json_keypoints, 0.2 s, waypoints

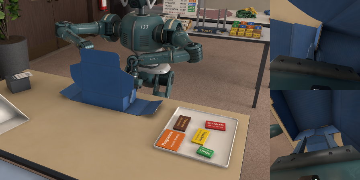R 444 -124 86, -2 -1 -100, 100 2 -2, 60. L 452 122 38, 31 -1 -95, 0 -100 1, 8. Base. Camera 1531 695 709, -80 -40 -45, -44 90 -1
{"right": {"points": [446.0, -122.9, 206.3, 403.4, -124.9, 87.1, 483.7, -123.2, 85.5]}, "left": {"points": [414.7, 123.0, 151.7, 451.5, 108.1, 37.7, 451.5, 135.6, 37.4]}, "base": [0.0, 0.0, 0.000]}

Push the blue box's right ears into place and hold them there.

{"right": {"points": [446.6, -123.0, 196.7, 401.9, -125.1, 78.3, 482.4, -123.3, 75.3]}, "left": {"points": [414.8, 123.7, 148.8, 450.0, 100.2, 34.6, 450.3, 142.6, 33.8]}, "base": [-0.1, 0.0, 0.000]}
